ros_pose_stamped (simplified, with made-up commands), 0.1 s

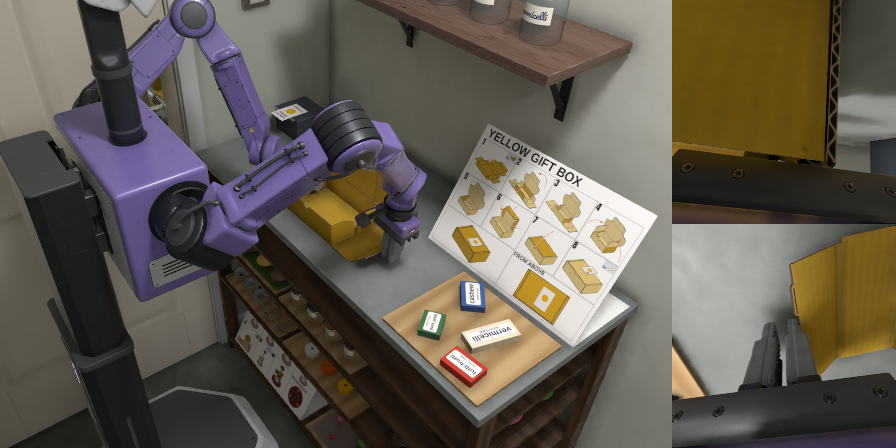R 505 -229 38, 0 10 -100, -3 99 10, 11. L 524 106 28, 68 2 -74, -3 100 0, 14. Base. Camera -228 -1040 980, 46 64 -62, 82 -58 1
right_pose: {position: {x: 0.5048, y: -0.2291, z: 0.0379}, orientation: {x: 0.016, y: -0.999, z: -0.050, w: 0.000}}
right_gripper: {position: 0.0112}
left_pose: {position: {x: 0.5242, y: 0.1059, z: 0.0281}, orientation: {x: -0.012, y: 0.932, z: 0.006, w: 0.363}}
left_gripper: {position: 0.0140}
base: {forward: 0.0000, left: 0.0000, turn_left: 0.000}

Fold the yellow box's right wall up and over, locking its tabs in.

right_pose: {position: {x: 0.5047, y: -0.2089, z: 0.0544}, orientation: {x: 0.016, y: -0.998, z: -0.068, w: 0.003}}
right_gripper: {position: 0.0119}
left_pose: {position: {x: 0.5262, y: 0.1061, z: 0.0257}, orientation: {x: -0.011, y: 0.928, z: 0.005, w: 0.372}}
left_gripper: {position: 0.0125}
base: {forward: 0.0001, left: 0.0000, turn_left: 0.001}
